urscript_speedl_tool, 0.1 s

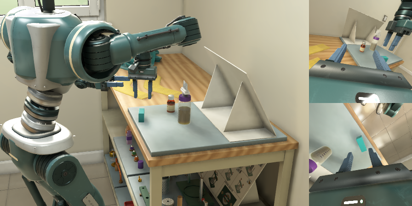R -44 564 1545, 0 100 -1, -99 0 17, 47. L -134 566 1734, 96 -7 -26, -27 -1 -96, 80. Base. Camera 692, 0 36 93, 100 -1 0

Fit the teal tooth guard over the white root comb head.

speedl(in_tool([-0.002, 0.015, 0.128, 0.02, 0.02, -0.50]), a=5) # right
rq_move(145) # right
speedl(in_tool([0.000, 0.000, 0.000, 0.00, 0.00, 0.00]), a=5) # left
rq_move(70) # left
set_base([0.000, 0.000, 0.00])
